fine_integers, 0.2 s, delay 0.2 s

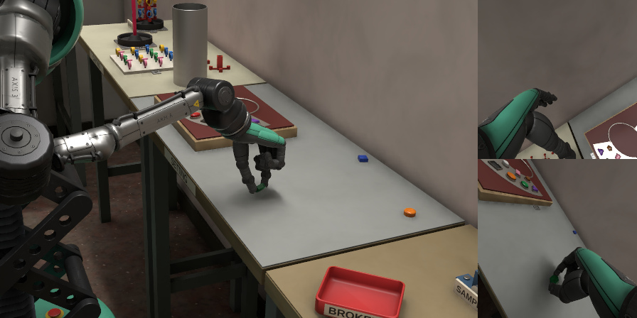R 422 -348 27, 8 -14 -99, 93 38 2, 6, tips 15 32 125, 15 62 126, 7 44 69, -10 40 61, -22 40 56. L 587 119 371, 0 0 -100, -100 0 0, 96, tips 15 12 123, 21 -106 124, 4 -106 125, -13 -107 122, -28 -104 102. Base. Camera -35 -1288 563, 37 83 -42, 92 -39 3
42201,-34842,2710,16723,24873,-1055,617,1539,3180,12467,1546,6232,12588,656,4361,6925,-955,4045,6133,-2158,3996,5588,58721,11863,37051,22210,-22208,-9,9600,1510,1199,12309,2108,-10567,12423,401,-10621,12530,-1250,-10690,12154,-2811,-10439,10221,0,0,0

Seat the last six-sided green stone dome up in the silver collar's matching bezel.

42140,-34683,2856,15545,22871,-3109,0,1739,3780,12367,1629,5636,12452,652,4356,6865,-1007,4097,6071,-2158,3996,5488,58720,11868,37050,22212,-22208,-1,9600,1510,1199,12309,2108,-10567,12423,401,-10621,12529,-1250,-10689,12154,-2811,-10439,10221,0,5,2
